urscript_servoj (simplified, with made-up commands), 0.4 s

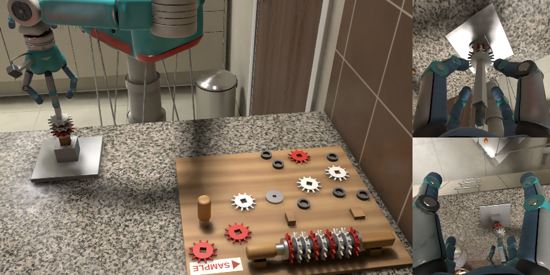R joints 100 13 -52 86 96 -110 5, 350 60 1178, 0 0 -100, 0 100 0, 126, tips 0 -73 123, 72 0 123, 0 72 123, -72 0 123. L joints 83 67 -71 106 -81 90 33, 449 270 1069, -1 0 -100, 92 -40 -1, 50, tips 0 32 123, 31 0 123, 0 -31 123, -32 0 123. Torso joints 500. Base. Camera 801 1115 1568, -57 -57 -59, -70 71 0
right: servoj([1.7412, 0.2259, -0.9138, 1.4996, 1.6838, -1.9197, 0.0934])
right: rq_move(0)
right: set_thumb([0.000, -0.073, 0.123])
right: set_index([0.072, 0.000, 0.123])
right: set_middle([0.000, 0.072, 0.123])
right: set_ring([-0.072, 0.000, 0.123])
left: servoj([1.4528, 1.1690, -1.2464, 1.8458, -1.4189, 1.5675, 0.5719])
left: rq_move(154)
left: set_thumb([0.000, 0.032, 0.123])
left: set_index([0.031, 0.000, 0.123])
left: set_middle([0.000, -0.031, 0.123])
left: set_ring([-0.032, 0.000, 0.123])
set_torso([0.500])
set_base([0.000, 0.000, 0.0000])

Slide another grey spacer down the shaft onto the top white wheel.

right: servoj([1.7427, 0.2236, -0.9145, 1.4965, 1.6833, -1.9196, 0.0929])
left: servoj([1.5622, 1.2198, -1.1737, 1.7810, -1.3048, 1.7151, 0.5002])
left: rq_move(172)
left: set_thumb([0.000, 0.027, 0.123])
left: set_index([0.027, 0.000, 0.123])
left: set_middle([0.000, -0.026, 0.123])
left: set_ring([-0.027, 0.000, 0.123])
set_base([0.000, 0.000, -0.0001])
